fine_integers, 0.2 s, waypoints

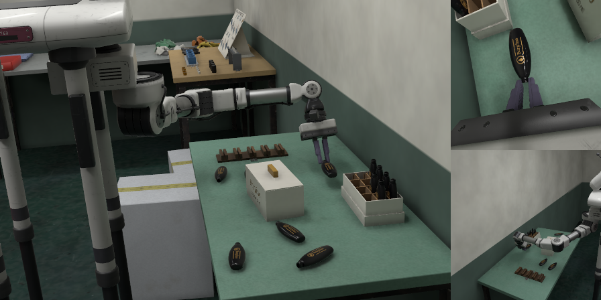R 783 205 56, 5 -47 -88, -100 4 -8, 12. Base. Camera 305 -1492 708, 9 94 -33, 99 -12 -6
78280,20485,5564,19098,-20306,5640,1199,0,0,0

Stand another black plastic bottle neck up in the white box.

77522,6440,15735,11057,-31983,5854,19,49,68,-3
